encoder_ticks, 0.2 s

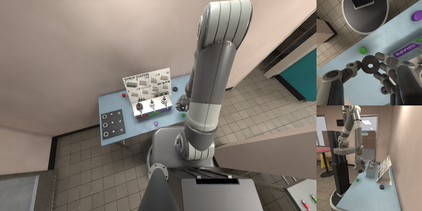R joints -2 31 -13 140 34 13 -120, 389 -63 138, 1 0 -100, 33 95 0, 48, tips 0 -33 175, 30 24 176, 0 38 179, -30 24 177. Torso joints 883. Base. Head 0 63. Camera 4 155 944, 45 0 -89, -1 -100 0
2028,2399,1898,3643,2429,2199,680,48,0,-33,175,30,24,176,0,38,179,-30,24,177,883,0,0,2048,2043,2767

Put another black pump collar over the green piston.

1937,2348,1872,3663,2336,2236,664,33,0,-20,172,30,23,176,0,18,175,-30,23,176,883,0,0,2048,2043,2767
